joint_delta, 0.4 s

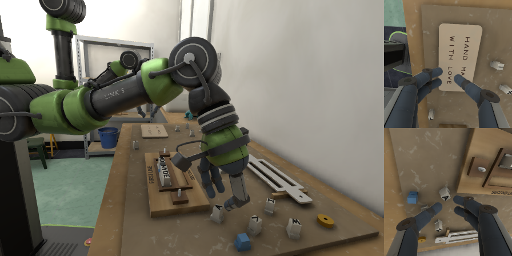R joints 10 26 87 -15 -84 -127, 669 -309 865, 13 27 -95, -51 84 17, 21, tips 0 -19 146, 12 18 147, -12 19 146. L joints -4 -9 139 -11 -91 -167, 413 220 900, -1 0 -100, 97 23 -1, 22, tips 0 20 146, 12 -19 147, -12 -19 146. Torso joints 569. Base. Camera 596 -625 1080, 2 96 -27, 100 0 7

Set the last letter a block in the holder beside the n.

R503492476508536492499t500501500i500500500m500499500 L500500500500500500499t500500501i500500500m500500500 B500500500
